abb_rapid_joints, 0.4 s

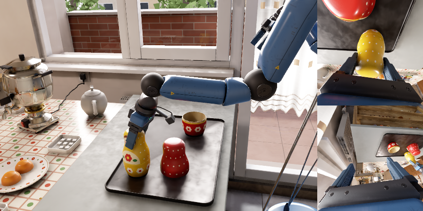R joints 23 -9 141 35 -109 -44, 407 -224 329, 47 39 -79, -64 77 0, 94. L joints 37 15 83 8 -79 -23, 516 505 147, 35 9 -93, -25 97 0, 71. Torso joints 790. Base. Camera -122 1113 676, 59 -69 -42, -77 -63 -5
T_ROB_R: MoveAbsJ [23.2,-8.8,140.8,35.2,-108.8,-44.3], vmax, fine, tool0;
T_ROB_R: g_MoveTo 94.0;
T_ROB_L: MoveAbsJ [37.0,15.1,83.4,8.1,-79.1,-22.6], vmax, fine, tool0;
T_ROB_L: g_MoveTo 70.7;
Set_torso [790.4];
Set_base [0.0,0.0,0.0];

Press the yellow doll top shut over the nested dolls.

T_ROB_R: MoveAbsJ [23.5,-8.8,140.9,35.5,-108.9,-44.5], vmax, fine, tool0;
T_ROB_L: MoveAbsJ [34.0,13.6,95.9,6.9,-90.0,-18.4], vmax, fine, tool0;
T_ROB_L: g_MoveTo 60.9;
Set_base [0.1,-0.1,0.0];
